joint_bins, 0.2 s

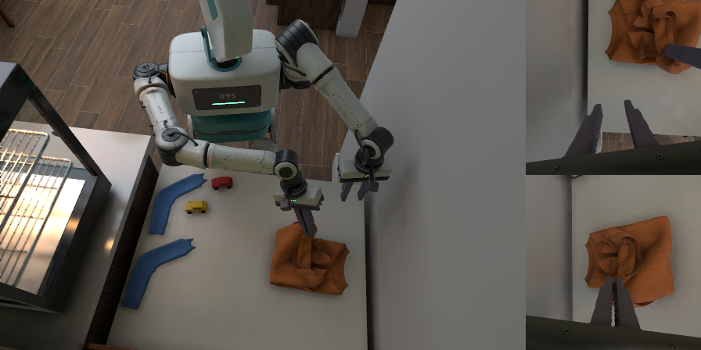R joints 99 -14 -92 64 -100 69 -71, 528 214 847, 39 28 -88, -38 -82 -43, 5. L joints 150 -14 146 100 33 62 137, 448 349 897, 5 0 -100, -3 -100 0, 40. Torso joints 195. Base. Camera 882 26 1829, -49 6 -87, 9 100 1

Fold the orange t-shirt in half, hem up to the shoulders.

127 127 127 127 127 127 129 0 128 128 128 128 128 128 128 79 128 128 128 128
